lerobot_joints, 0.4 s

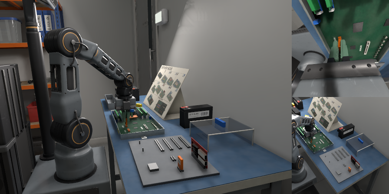R joints -40 -5 131 0 55 129, 292 193 47, -1 0 -100, 100 2 -1, 7. Torso joints 402. Base. Camera 152 -783 362, 24 95 -21, 97 -25 -3
{"j1.pos": -39.8, "j2.pos": -5.3, "j3.pos": 130.6, "j4.pos": 0.0, "j5.pos": 55.1, "j6.pos": 128.8, "grip.pos": 7, "t1.pos": 401.6, "forward.pos": 0.0, "left.pos": 0.0, "turn_left.pos": 0.0}

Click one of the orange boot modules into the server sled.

{"j1.pos": -39.8, "j2.pos": -3.6, "j3.pos": 131.5, "j4.pos": 0.3, "j5.pos": 52.7, "j6.pos": 128.7, "grip.pos": 0, "t1.pos": 401.1, "forward.pos": 0.0, "left.pos": 0.0, "turn_left.pos": 0.0}
